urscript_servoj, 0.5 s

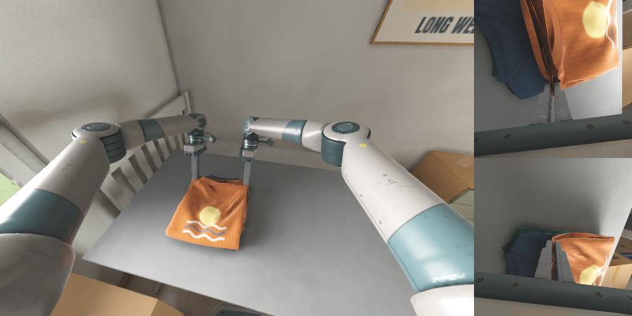R joints 89 4 -107 57 118 -88 -37, 628 12 108, -40 5 -91, -91 7 40, 6. L joints 86 29 -100 66 103 -99 -62, 641 255 107, -41 5 -91, -90 15 41, 7. Torso joints 674. Base. Camera 141 9 668, 76 7 -65, 9 -100 0
servoj([1.5462, 0.0677, -1.8642, 0.9870, 2.0643, -1.5390, -0.6412]) # right
rq_move(243) # right
servoj([1.4986, 0.5017, -1.7367, 1.1565, 1.8049, -1.7209, -1.0843]) # left
rq_move(241) # left
set_torso([0.674])
set_base([0.000, 0.000, 0.0000])

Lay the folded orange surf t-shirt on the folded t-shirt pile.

servoj([1.4733, -0.0246, -1.8605, 0.7030, 2.0499, -1.6097, -0.8074]) # right
rq_move(241) # right
servoj([1.4523, 0.3947, -1.7406, 0.9180, 1.7836, -1.7357, -1.2131]) # left
rq_move(240) # left
